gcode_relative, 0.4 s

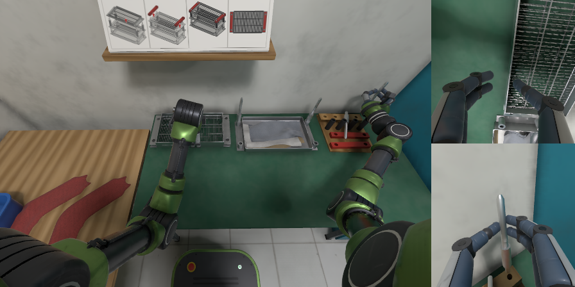R 733 -676 987, 85 -53 0, -53 -85 0, 6, tips 0 -12 145, 12 11 146, -12 11 146. L 574 77 881, 0 0 -100, 100 0 0, 33, tips 0 26 146, 12 -24 146, -12 -25 147. Base. Head 0 55. Camera 107 -3 1518, 57 0 -82, 0 -100 0

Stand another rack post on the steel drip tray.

T1 G91 G1 X-36.0 Y36.3 Z3.7 A-0.3 B0.2 C2.4 S0.0
T2 G91 G1 X0.0 Y0.0 Z0.0 A0.0 B0.0 C0.0 S33.6
